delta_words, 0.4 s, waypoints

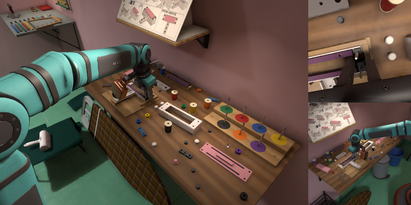R -42 555 740, 14 98 11, 64 0 -77, 23. Camera 588, -2 63 78, 100 3 0

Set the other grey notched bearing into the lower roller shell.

R up 34 near 3 cw 6 open 6
